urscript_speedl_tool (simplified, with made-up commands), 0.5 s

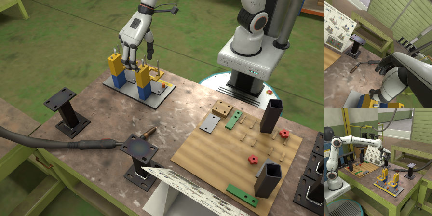R -118 682 853, 2 100 0, -65 2 -76, 68, tips 21 22 177, 34 111 178, 9 111 178, -14 57 94, -31 55 85. Base. Camera 981, -4 76 65, 100 5 0

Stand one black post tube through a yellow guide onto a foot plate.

speedl(in_tool([0.235, 0.019, 0.011, -0.05, 0.15, 0.31]), a=5)
rq_move(127)
set_thumb([0.000, 0.000, 0.000])
set_index([0.000, 0.000, 0.000])
set_middle([0.000, 0.000, 0.000])
set_ring([0.000, 0.000, 0.000])
set_little([0.000, 0.000, 0.000])
set_base([0.000, 0.000, 0.000])
